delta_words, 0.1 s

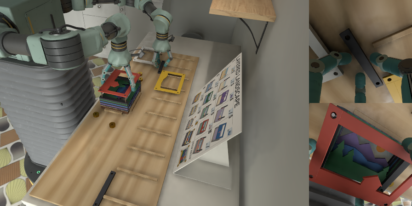R -124 570 793, 0 100 0, -30 0 -95, 140, tips 0 -80 146, 68 37 147, -67 37 147. L 54 650 1063, 0 100 0, 98 0 -21, 34, tips 0 25 147, 21 -12 146, -21 -13 147. Base. Camera 1499, 2 66 75, 100 -3 0

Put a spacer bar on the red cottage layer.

R down 7 near 1 close 15t500503501i481496504m521496504 L down 2 tipaway 0 open 1t500500500i500500500m501501500 B500500500
